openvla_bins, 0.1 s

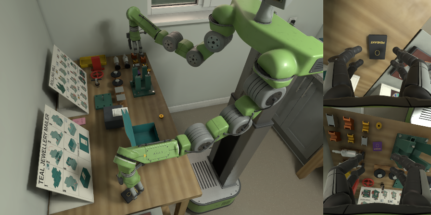R -183 -398 1514, -4 69 73, 43 67 -61, 65, tips 18 -41 147, 18 40 146, -18 40 146, -18 -40 146. L -139 357 981, -4 69 72, 68 55 -48, 71, tips 18 43 147, 18 -43 147, -18 -43 146, -18 43 147. Base. Camera 1893, 4 -69 -72

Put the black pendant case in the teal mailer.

128 128 128 128 128 128 131 128 128 128 128 128 128 128 128 128 128 128 128 128 136 136 127 129 128 144 128 128 128 128 128 128 128 128 128 128 128 128 128 128 128
